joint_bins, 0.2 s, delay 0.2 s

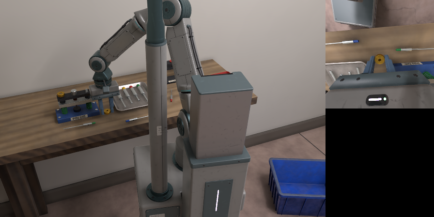R joints -8 23 48 119 -23 48 57, 336 311 45, -1 -1 -100, -23 97 -1, 29. Torso joints 350. Base. Camera -821 242 808, 82 -12 -56, -15 -99 -1

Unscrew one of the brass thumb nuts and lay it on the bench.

126 130 126 129 125 125 130 0 128 128 128 128
